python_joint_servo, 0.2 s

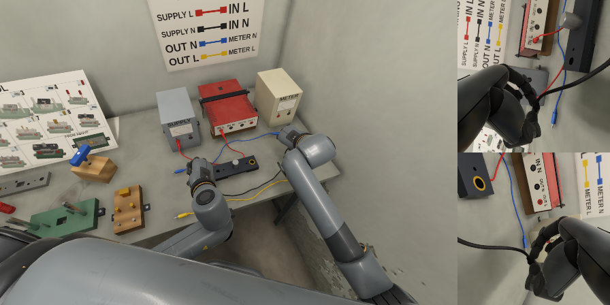R joints 8 19 -32 112 -2 -62 -18, 577 -122 91, 45 -36 -82, 66 75 3, 0, tips 17 34 107, 25 56 109, 6 45 63, -14 43 56. L joints -16 23 -49 123 -57 -87 37, 389 193 83, 16 64 -75, -98 1 -20, 0, tips 15 -35 108, 25 -56 110, 6 -45 64, -14 -42 57. Torso joints 740. Base. Head 12 55. Camera 121 15 635, 56 12 -82, 21 -98 0
right.servo_j([0.142, 0.332, -0.558, 1.947, -0.043, -1.083, -0.309])
right.gripper.move(0.000)
right.move_thumb(0.017, 0.034, 0.107)
right.move_index(0.025, 0.056, 0.109)
right.move_middle(0.006, 0.045, 0.063)
right.move_ring(-0.014, 0.043, 0.056)
left.servo_j([-0.274, 0.406, -0.851, 2.143, -0.999, -1.513, 0.640])
left.gripper.move(0.000)
left.move_thumb(0.015, -0.035, 0.108)
left.move_index(0.025, -0.056, 0.110)
left.move_middle(0.006, -0.045, 0.064)
left.move_ring(-0.014, -0.042, 0.057)
torso.move(0.740)
base.move(0.000, 0.000, 0.000)
head.move(0.207, 0.956)

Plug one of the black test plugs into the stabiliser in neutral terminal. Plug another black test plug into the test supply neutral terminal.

right.servo_j([0.233, 0.358, -0.577, 1.968, 0.140, -1.139, -0.417])
right.move_thumb(0.022, 0.054, 0.096)
right.move_index(0.024, 0.037, 0.095)
right.move_ring(-0.013, 0.043, 0.056)
left.servo_j([-0.281, 0.503, -0.799, 2.239, -0.887, -1.376, 0.593])
left.gripper.move(0.001)
left.move_thumb(0.021, -0.056, 0.095)
left.move_index(0.024, -0.036, 0.094)
left.move_ring(-0.013, -0.042, 0.057)
head.move(0.206, 0.955)
